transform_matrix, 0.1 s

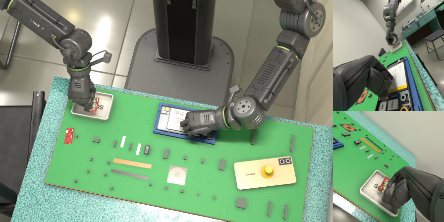R 409 -165 45, -7 13 -99, 100 2 -6, 0, tips 15 30 90, 15 47 92, 5 38 53, -9 36 47, -18 35 43. L 415 119 36, 3 -40 -92, -29 87 -39, 0, tips 17 -37 67, 14 -43 105, 5 -36 63, -8 -34 55, -19 -33 50. Base. Camera 871 203 1462, -32 -10 -94, -22 98 -3
right matrix: -0.015 0.998 -0.066 0.409 0.992 0.023 0.125 -0.165 0.126 -0.064 -0.990 0.045; gripper: 0.000; thumb: 0.015 0.030 0.090; index: 0.015 0.047 0.092; middle: 0.005 0.038 0.053; ring: -0.009 0.036 0.047; little: -0.018 0.035 0.043
left matrix: -0.956 -0.294 0.028 0.415 -0.280 0.875 -0.396 0.119 0.092 -0.386 -0.918 0.036; gripper: 0.000; thumb: 0.017 -0.037 0.067; index: 0.014 -0.043 0.105; middle: 0.005 -0.036 0.063; ring: -0.008 -0.034 0.055; little: -0.019 -0.033 0.050
base: 0.000 0.000 0.000

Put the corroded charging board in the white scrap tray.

right matrix: -0.014 0.998 -0.066 0.410 0.992 0.022 0.124 -0.164 0.125 -0.064 -0.990 0.045; thumb: 0.015 0.035 0.087; index: 0.017 0.040 0.089; ring: -0.008 0.036 0.047; little: -0.018 0.034 0.043
left matrix: -0.955 -0.294 0.026 0.415 -0.280 0.876 -0.393 0.119 0.093 -0.382 -0.919 0.032; thumb: 0.018 -0.037 0.067; index: 0.013 -0.046 0.105; little: -0.019 -0.032 0.051
